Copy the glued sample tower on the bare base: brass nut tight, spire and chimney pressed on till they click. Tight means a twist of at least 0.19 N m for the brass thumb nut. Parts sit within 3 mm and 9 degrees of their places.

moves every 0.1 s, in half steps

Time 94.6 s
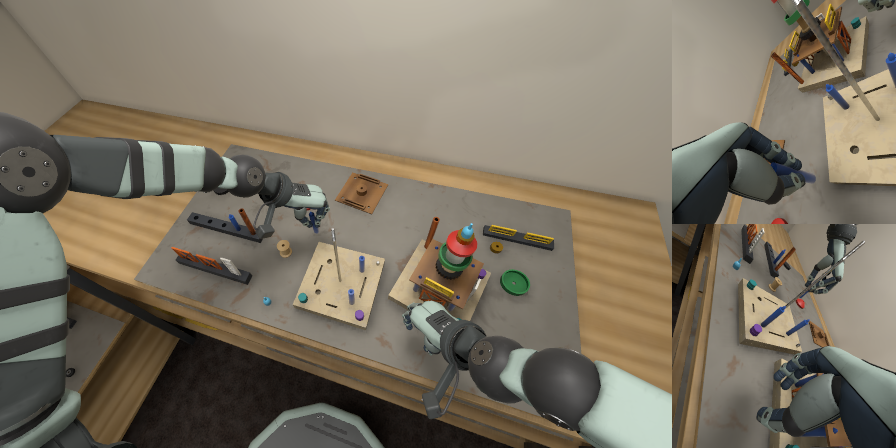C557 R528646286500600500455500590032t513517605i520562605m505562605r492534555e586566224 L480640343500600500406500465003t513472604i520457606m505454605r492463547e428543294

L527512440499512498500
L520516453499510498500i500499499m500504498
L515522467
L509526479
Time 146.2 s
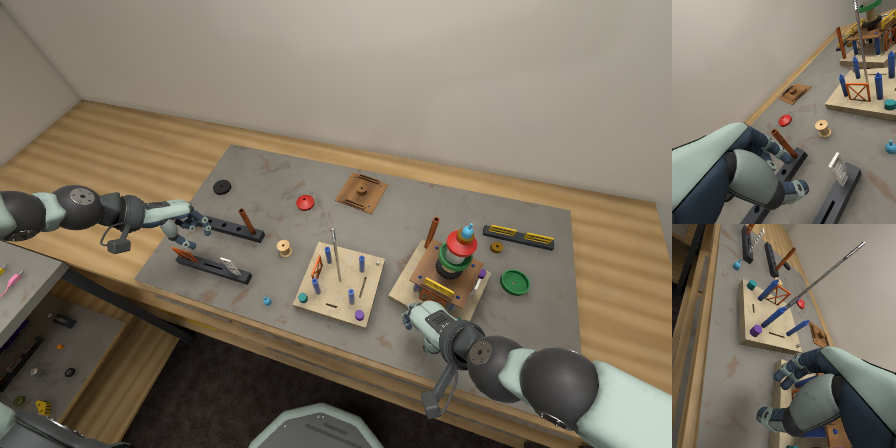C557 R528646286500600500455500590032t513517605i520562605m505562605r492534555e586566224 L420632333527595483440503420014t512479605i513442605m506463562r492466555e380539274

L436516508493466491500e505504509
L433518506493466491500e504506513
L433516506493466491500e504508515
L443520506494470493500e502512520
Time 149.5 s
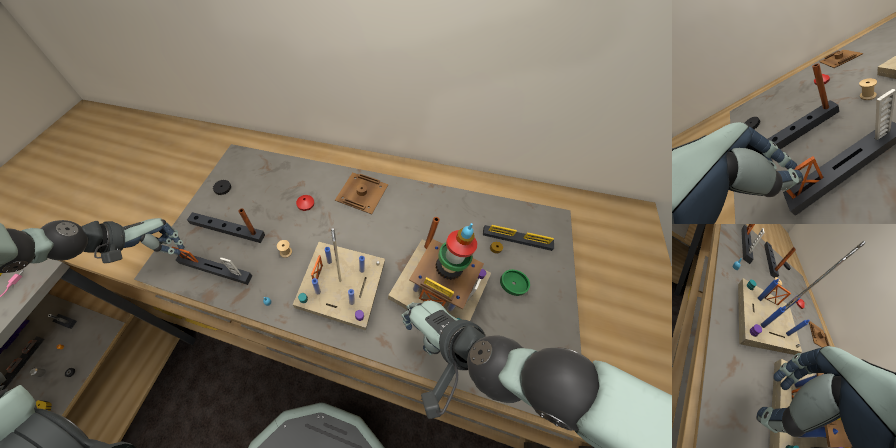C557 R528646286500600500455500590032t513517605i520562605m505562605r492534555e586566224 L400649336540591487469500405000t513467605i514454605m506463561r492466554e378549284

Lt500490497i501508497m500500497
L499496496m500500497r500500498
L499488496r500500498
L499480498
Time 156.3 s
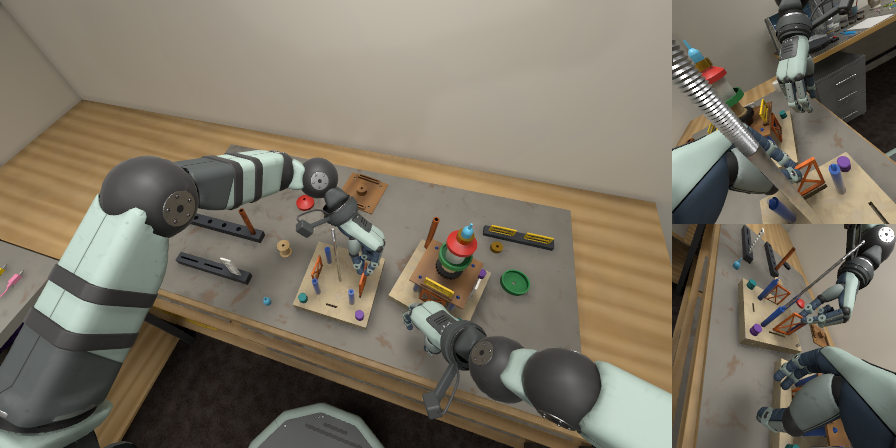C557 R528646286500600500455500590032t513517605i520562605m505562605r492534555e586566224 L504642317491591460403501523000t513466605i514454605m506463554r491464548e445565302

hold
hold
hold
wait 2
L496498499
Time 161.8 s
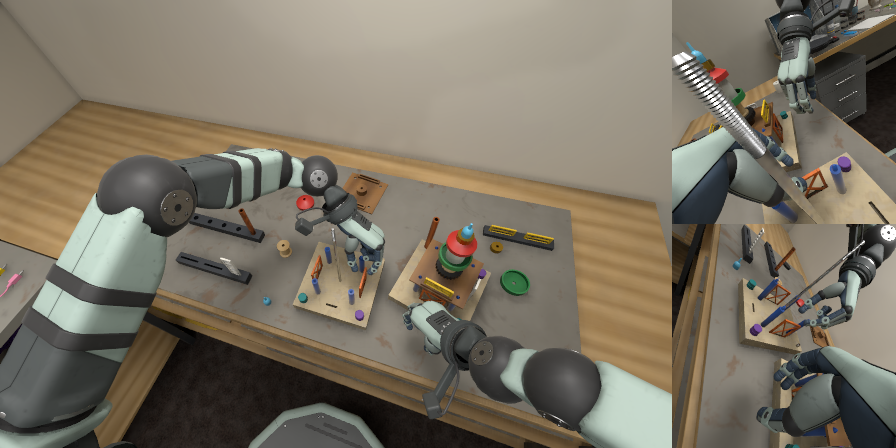C557 R528646286500600500455500590032t513517605i520562605m505562605r492534555e586566224 L504639317491591460403501523009t512476605i513446606m505463563r491466555e445564302

L506460529498492501500
L510476551496488501500
L513490567496484499500
L509500574496478499500
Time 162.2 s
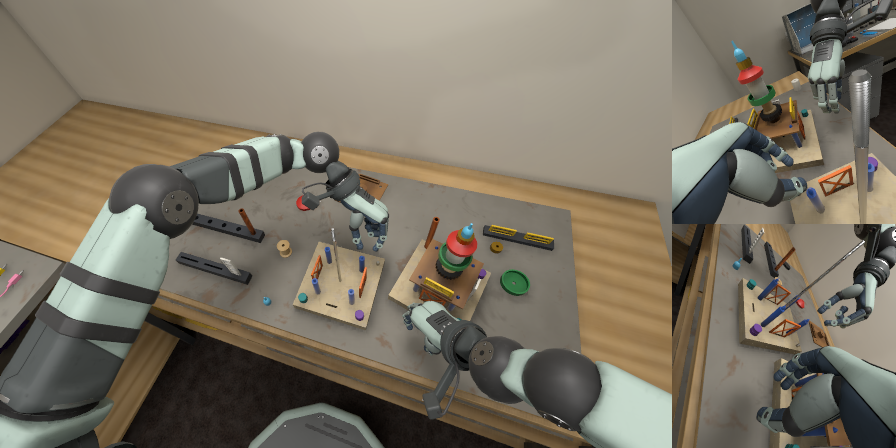C557 R528646286500600500455500590032t513517605i520562605m505562605r492534555e586566224 L507635329495590456401501513009t512476605i513446606m505463563r491466555e442571306

L502502572496476501500i500499500
L498504559496472499500
L496506545497466497500
L494508539497462497500t501502500i500498500
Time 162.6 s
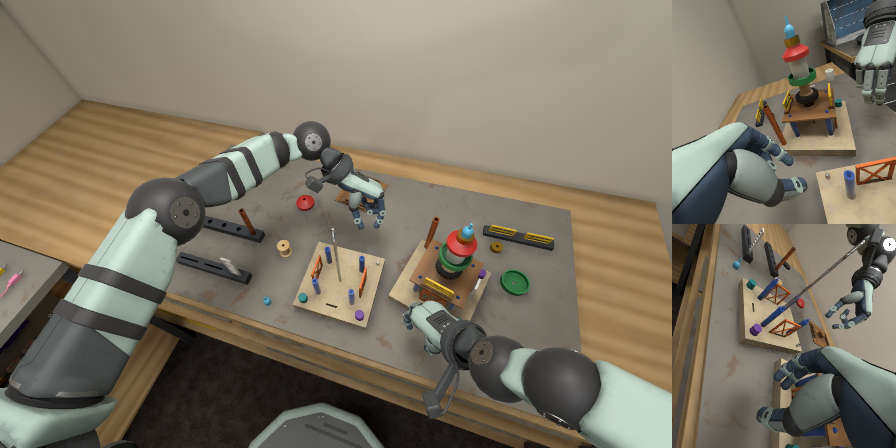C557 R528646286500600500455500590032t513517605i520562605m505562605r492534555e586566224 L508637341506588453400501491009t512476605i513445606m505463563r491466555e439581309

L494510537498462499500t501501500i499500500
L492510538498464499500t500503500i499497500
L491510536499464496500t500500499i500499500
L491512534499462496500t500503500i500497500
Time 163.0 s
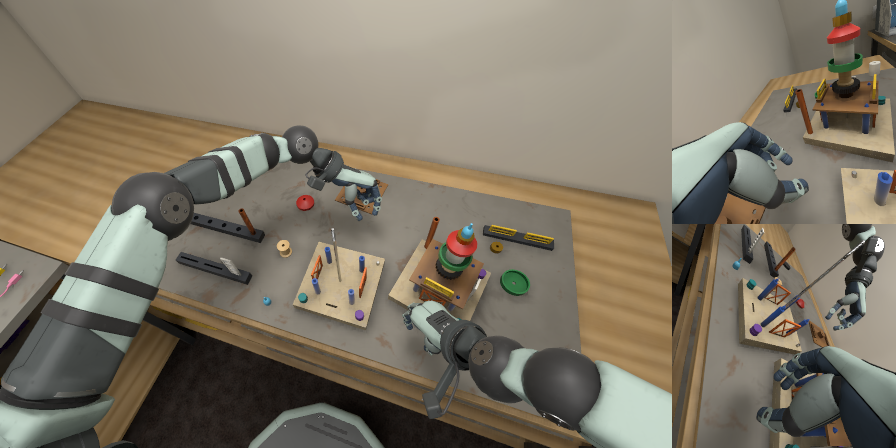C557 R528646286500600500455500590032t513517605i520562605m505562605r492534555e586566224 L507639350519587455407502465012t513478605i513444606m505463563r491466555e436578309

L491510534497462497500t500500499i500500499
L491512536498462499500t500503500i500497500
L489514536498462499500t500501500i500499500
L491514534499464498500t500504500i500496500
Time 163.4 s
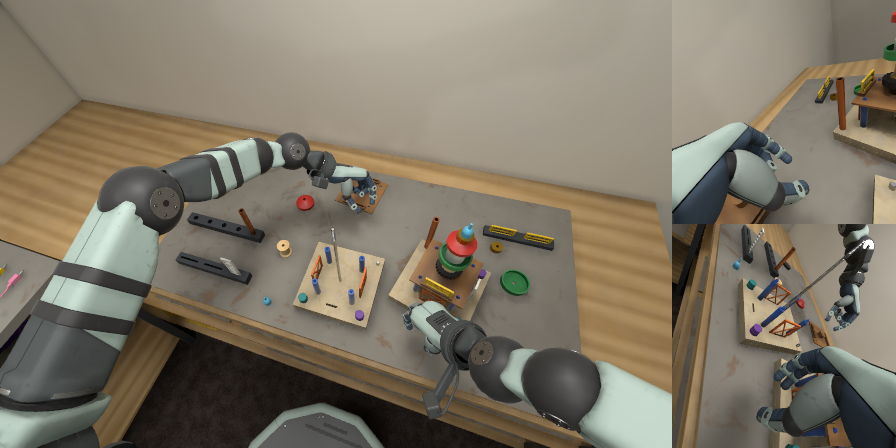C557 R528646286500600500455500590032t513517605i520562605m505562605r492534555e586566224 L506642358532586460420502440015t513480604i513442605m505463563r491466555e434575309

L491514534499464496500t500502500i500498500
L491514536497464497500t500503500i500496500
L489514536497462497500i500498500
L493514535498462499500t500503500i500497500
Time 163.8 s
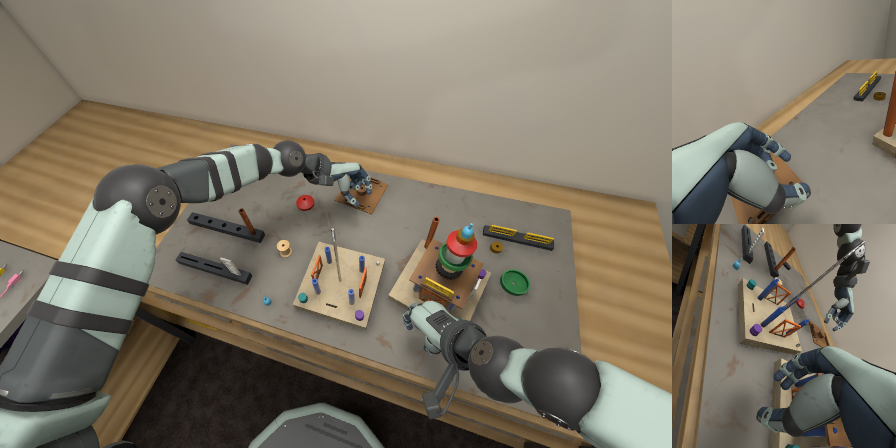C557 R528646286500600500455500590032t513517605i520562605m505562605r492534555e586566224 L505645366544584468438502421020t512483604i513438605m505463563r491466555e433574309

L495512535498462499500t500502500i499499500
L495512535498462499500t500503500i499498500
L495514533499464496500t500502500i500499500
L495514533499464496500t500503500i500497500
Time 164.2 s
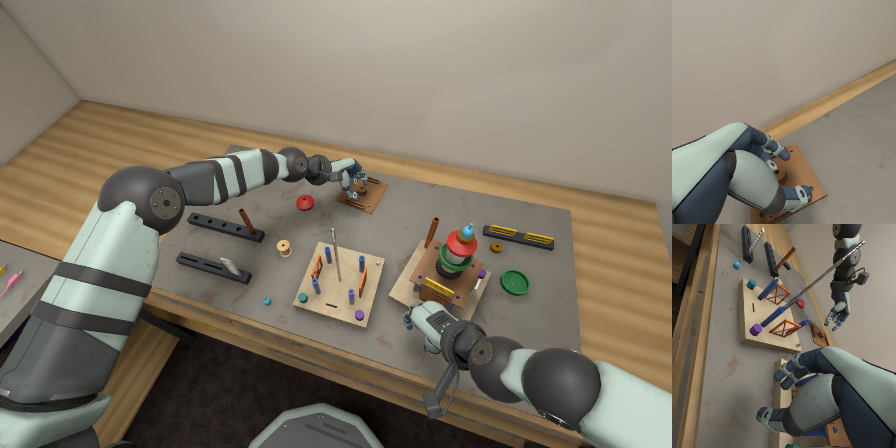C557 R528646286500600500455500590032t513517605i520562605m505562605r492534555e586566224 L504648374552583480462502408023t512485604i513436605m505463563r491466555e435574309

L495514535498464499500t500501500i500499500
L495514535498464499500t500502500i500498500
L498518530498468499500i500498500
L499526527499480498500
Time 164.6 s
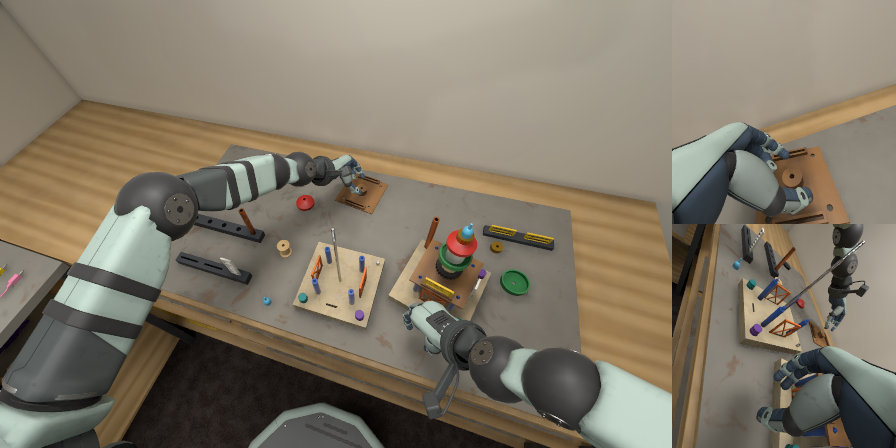C557 R528646286500600500455500590032t513517605i520562605m505562605r492534555e586566224 L504652382557582491485500401026t512487604i513434605m505463563r491466555e438577309

L498536521i500499500
L497540518
L498534513
L497524505
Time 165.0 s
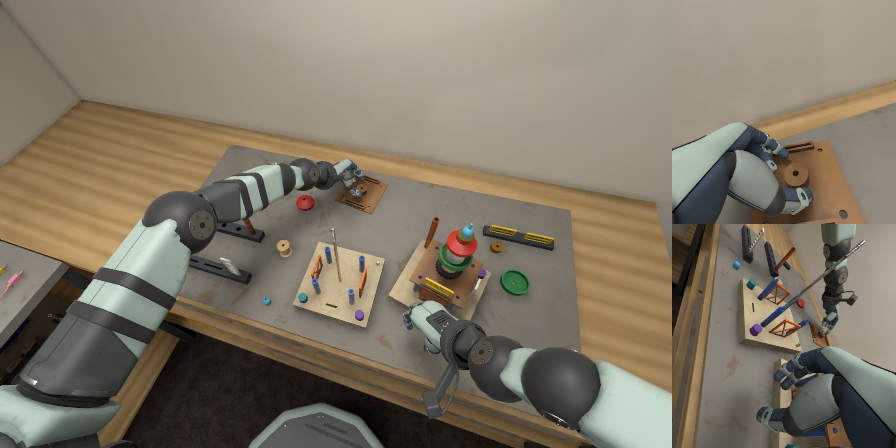C557 R528646286500600500455500590032t513517605i520562605m505562605r492534555e586566224 L504660386557582492486500401027t512487604i513433605m505463563r491466555e440588310

L498516499
hold
hold
hold
L501500496
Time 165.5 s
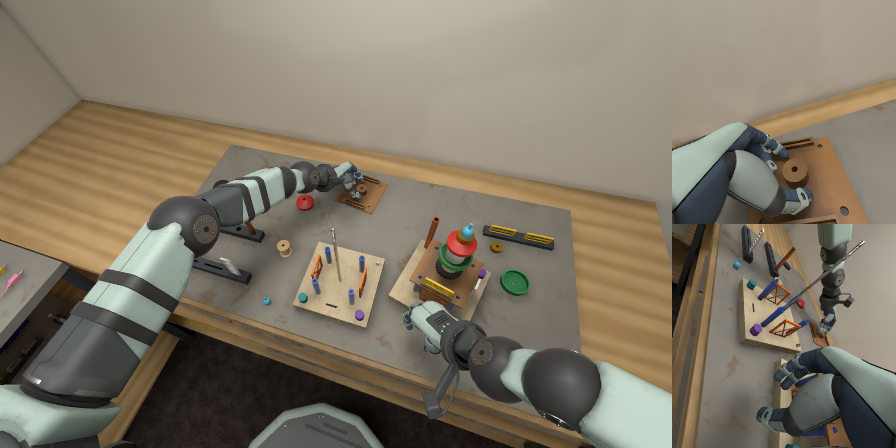C557 R528646286500600500455500590032t513517605i520562605m505562605r492534555e586566224 L504661385557582492486500401027t512487604i513433605m505463563r491466555e440590310

L503502495
L501502496
hold
Lt500498500i500502500
Lt500495500i500505500
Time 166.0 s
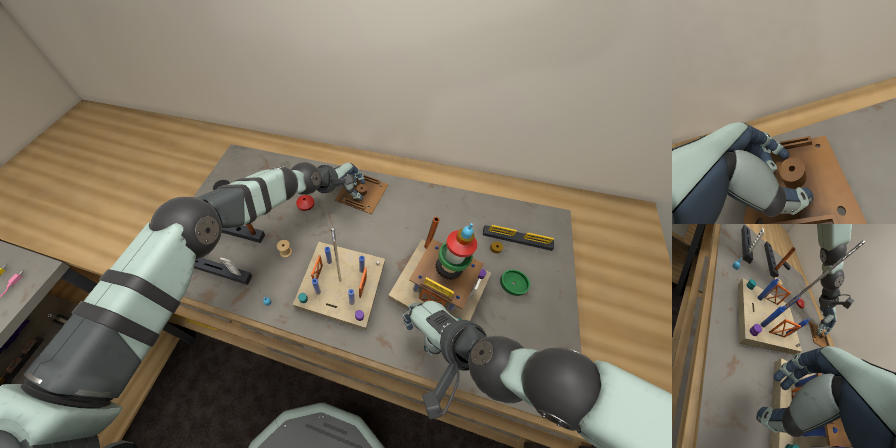C557 R528646286500600500455500590032t513517605i520562605m505562605r492534555e586566224 L505662385557582492486500401026t512487604i513434605m505463563r491466555e441591309

hold
Lt500495500i500505500
Lt500496500i500505500
Lt500496500i500505500
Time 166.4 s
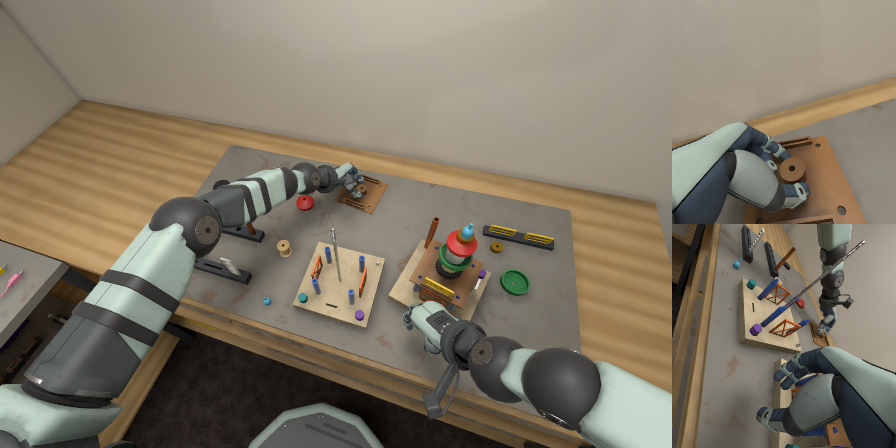C557 R528646286500600500455500590032t513517605i520562605m505562605r492534555e586566224 L505662385557582492486500401017t512481604i513440605m505463563r491466555e441591309

Lt500496500i500505500
Lt500496500i500505500
Lt500499500i500502500
Lt501495499i501506499m500500499
Lt501491497i501510497m500500497r500500498
Lt501489497i501512497
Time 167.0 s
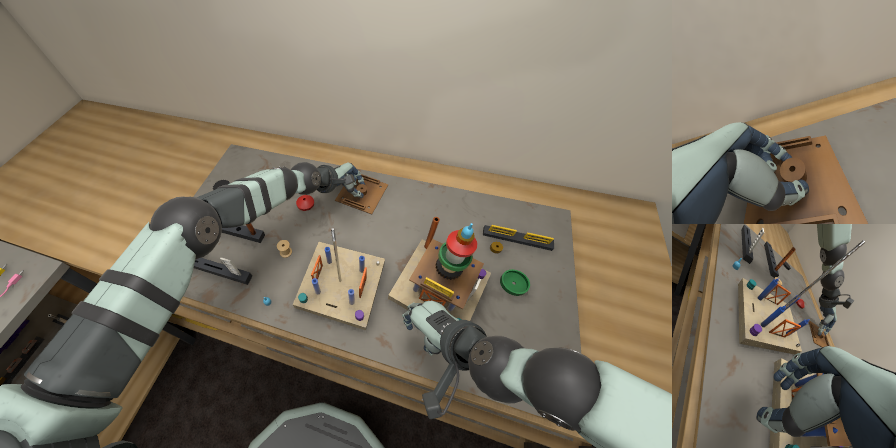C557 R528646286500600500455500590032t513517605i520562605m505562605r492534555e586566224 L505662385557582492486500401013t513479604i513443606m505463561r491466555e441591309

Li501511497m500500497r501500497
Lt501488497i501511497m501500497
L499494496r500500498
L499490496m500500497r500500498
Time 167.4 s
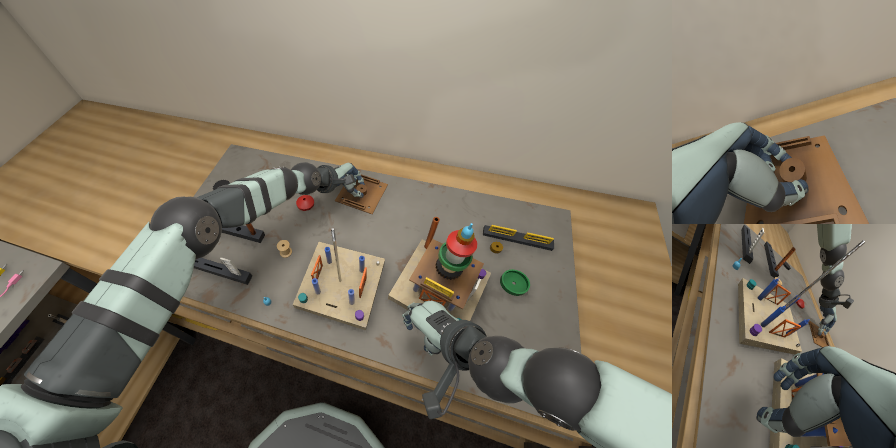C557 R528646286500600500455500590032t513517605i520562605m505562605r492534555e586566224 L505662385557582492486500401013t512479604i512444605m506463558r492466552e441590309

L499486498
L498484499m500500497r500500498
L496478495
L496474493m500500498r500499498
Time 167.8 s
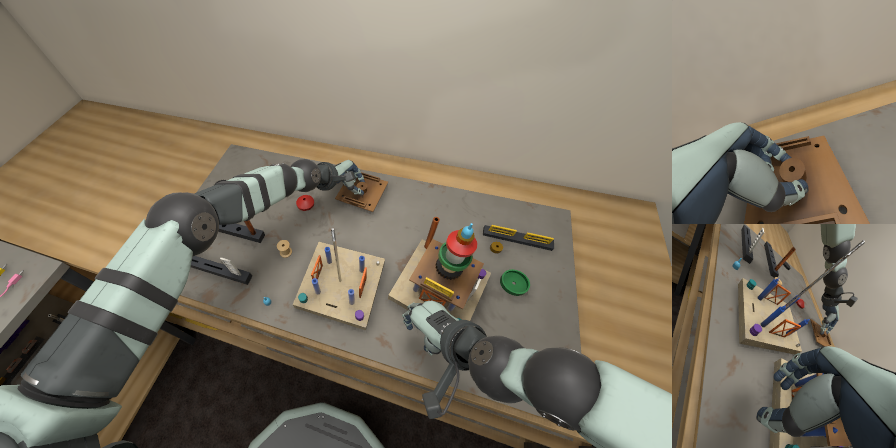C557 R528646286500600500455500590032t513517605i520562605m505562605r492534555e586566224 L505659385557582492486500401013t512479604i512444605m506463555r492466550e440587309

L496470493
L494470493
L495474495m500499499r500499499
L496482495
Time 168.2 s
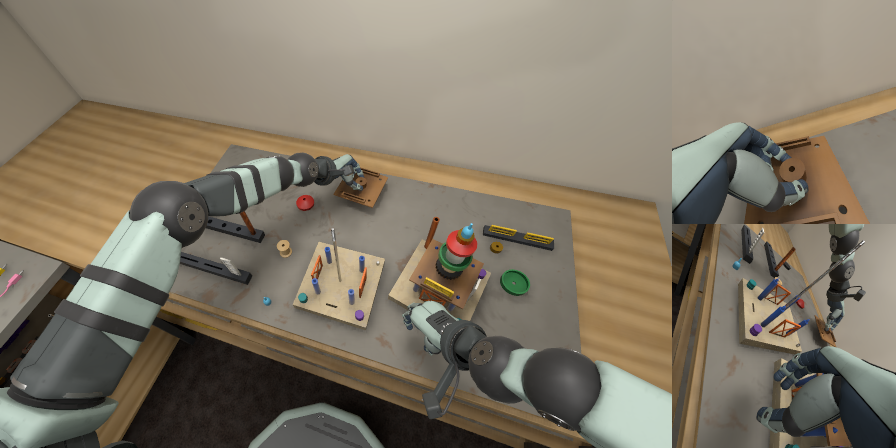C557 R528646286500600500455500590032t513517605i520562605m505562605r492534555e586566224 L504654384557582492486500401013t512479604i512444605m505463554r492465548e439582309

L498490494
L499494496
hold
hold
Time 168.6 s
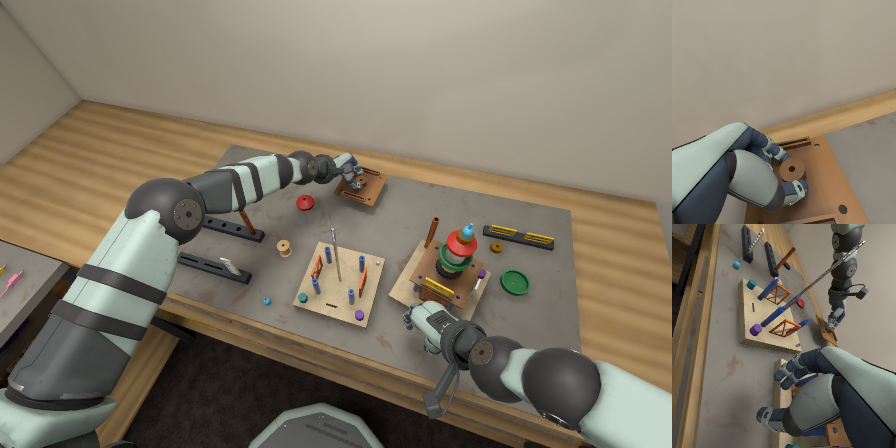C557 R528646286500600500455500590032t513517605i520562605m505562605r492534555e586566224 L505652384557582492486500401013t512479604i512444605m505462553r492465548e439580309

L494478487500508500500
L489456476500518500500
L486436465500528500500
L486430456500534500500
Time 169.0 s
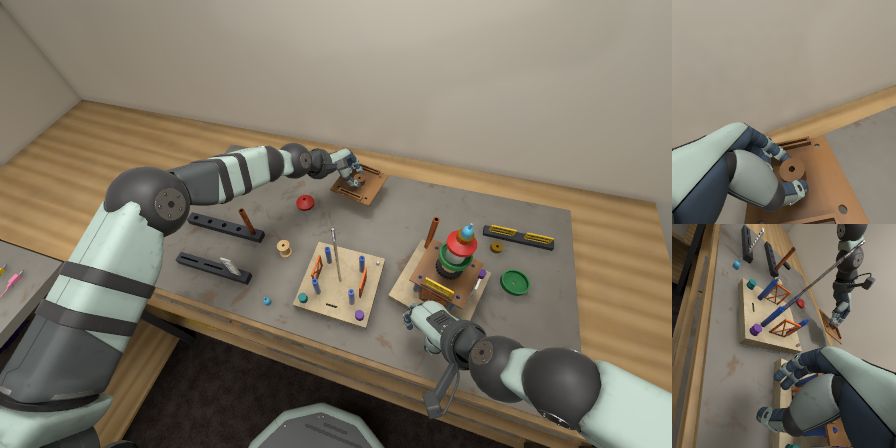C557 R528646286500600500455500590032t513517605i520562605m505562605r492534555e586566224 L503645380555582486475500403013t512479604i512444605m505462553r492465548e435573309

L487420454499536498500
L487418454499536498500
L489418453500538500500
L490418451500538500500
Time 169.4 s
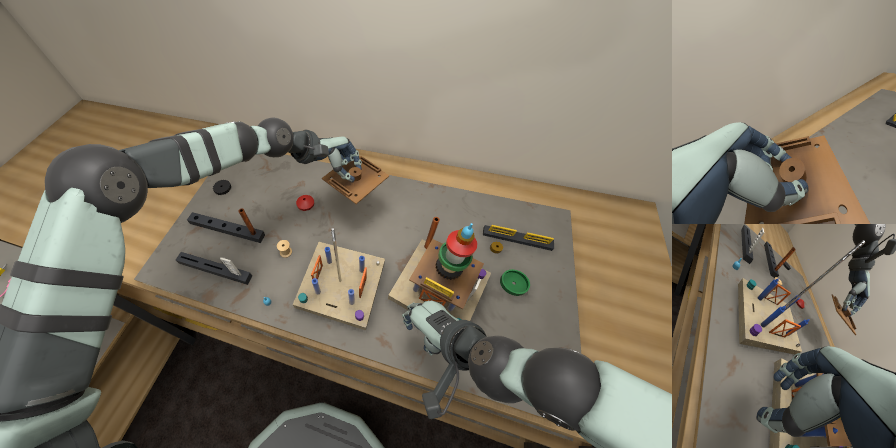C557 R528646286500600500455500590032t513517605i520562605m505562605r492534555e586566224 L501628370550582472450501413013t512479604i512444605m505462553r492465548e429562306

L488418451500536500500
L489420453499536498500
L487422456499536498500t500488498i502512497r500499499
L486424456500536500500
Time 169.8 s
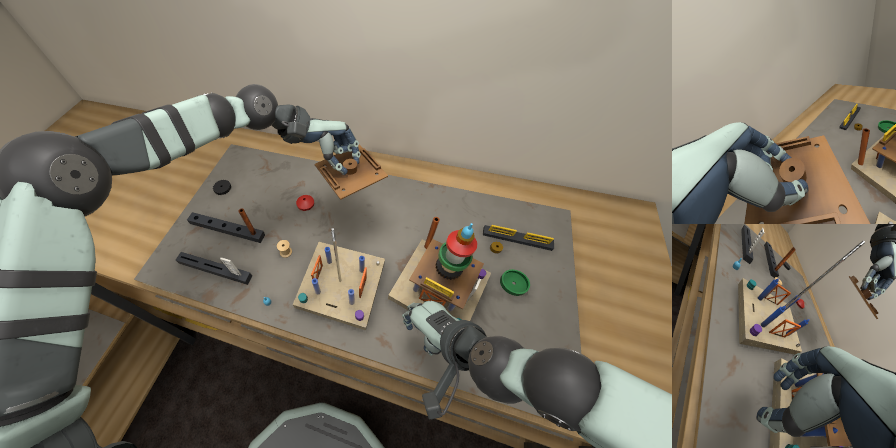C557 R528646286500600500455500590032t513517605i520562605m505562605r492534555e586566224 L498612360542582460429501429013t512479604i512444605m505462553r492464547e424556304

L486432450500536500500
L486444444500538500500
L489462441500536500500
L492476444500534500500
